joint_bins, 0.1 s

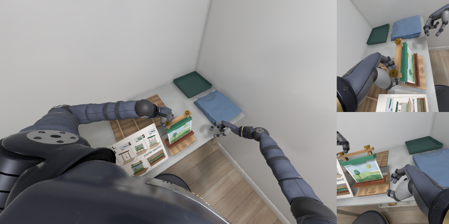R joints 28 33 -40 69 104 -60 -24, 498 -123 945, -44 62 -65, 82 58 0, 25, tips 16 27 124, 23 68 126, 7 67 125, -10 40 66, -22 39 60. L joints 31 56 -58 132 32 -71 66, 401 149 1039, -12 -18 -98, -99 13 10, 28, tips 16 -26 124, 24 -68 125, 6 -69 125, -9 -39 62, -21 -39 56. Torso joints 886. Base. Head 22 55. Camera 116 28 1587, 53 21 -82, 38 -93 0

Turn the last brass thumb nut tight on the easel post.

128 128 128 128 128 128 128 67 128 128 128 128 128 128 128 128 128 128 128 128 128 128 128 128 110 130 125 119 90 158 58 128 126 128 128 130 128 128 130 128 128 128 130 128 128 129 128 128 128 128 128 128
